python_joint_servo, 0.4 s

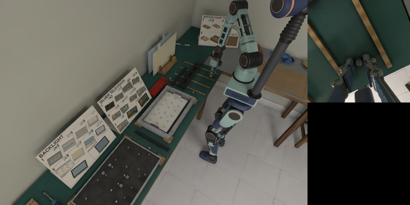R joints 44 49 2 128 -28 3 0, 287 -229 12, 0 0 -100, -25 -97 0, 22. Torso joints 446. Base. Camera 8 1225 1226, 35 -55 -76, -84 -54 0
arm.servo_j([0.763, 0.858, 0.036, 2.239, -0.481, 0.055, -0.006])
arm.gripper.move(0.022)
torso.move(0.446)
base.move(0.000, 0.000, 0.000)

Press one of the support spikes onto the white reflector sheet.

arm.gripper.move(0.000)
